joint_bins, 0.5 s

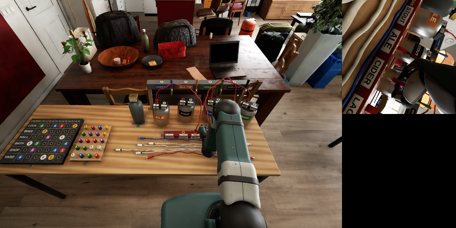R joints 7 78 104 -78 -76, 635 -103 81, 66 -67 -33, 72 69 4, 2, tips 18 34 106, 18 57 108, 7 45 63. Torso joints 801. Base. Camera 18 172 949, 65 -1 -76, -1 -100 0

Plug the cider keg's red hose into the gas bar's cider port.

128 132 122 131 128 0 128 128 128 128 128 128 128 128 128 128 128 128 128
